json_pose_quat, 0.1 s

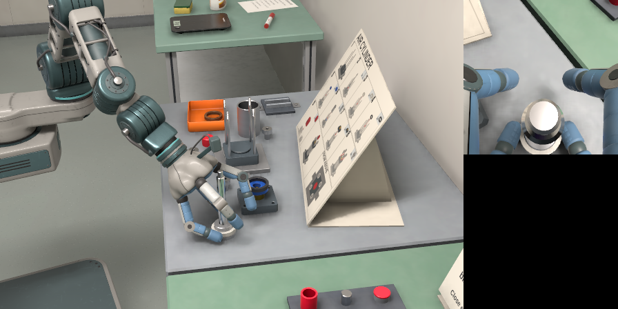R 435 -559 41, 49 -51 -71, -86 -13 -50, 69, tips 0 -44 158, 44 0 157, 0 43 157, -43 0 158. Base. Camera 98 -1490 767, 30 81 -51, 93 -37 -4
{"arm": {"position": [0.435, -0.559, 0.041], "rotation": [0.006, 0.645, -0.661, 0.383], "gripper": 0.069, "thumb": [0.000, -0.044, 0.158], "index": [0.044, 0.000, 0.157], "middle": [0.000, 0.043, 0.157], "ring": [-0.043, 0.000, 0.158]}, "base": [0.000, 0.000, 0.000]}

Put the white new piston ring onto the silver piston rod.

{"arm": {"position": [0.436, -0.558, 0.041], "gripper": 0.055, "thumb": [0.000, -0.045, 0.158], "index": [0.046, 0.000, 0.157], "middle": [0.000, 0.028, 0.152], "ring": [-0.028, 0.000, 0.153]}}
